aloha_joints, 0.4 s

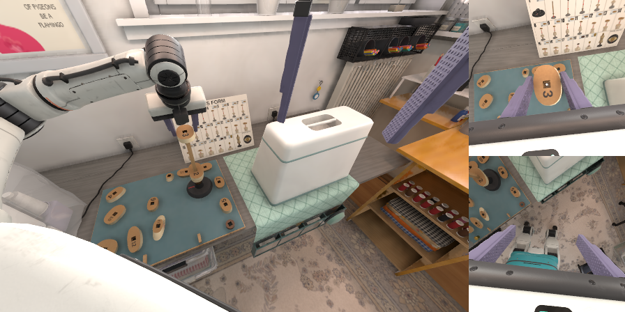R joints 140 15 -101 85 -42 98 -112, 370 -35 516, 0 0 -100, 0 -100 0, 128. L joints 92 57 -78 118 67 -107 96, 487 329 336, 38 34 -86, 66 -75 0, 57. Torso joints 391. Base. Camera 146 29 633, 67 25 -70, 35 -94 0
[1.612, 1.002, -1.367, 2.063, 1.166, -1.860, 1.668, 0.44, 2.447, 0.266, -1.764, 1.476, -0.740, 1.717, -1.955, 1.00, 0.391, 0.000, 0.000, 0.000]

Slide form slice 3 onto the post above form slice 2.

[1.521, 1.018, -1.404, 2.089, 1.082, -1.787, 1.703, 0.41, 2.447, 0.266, -1.764, 1.476, -0.740, 1.717, -1.955, 1.00, 0.391, 0.000, 0.000, 0.000]
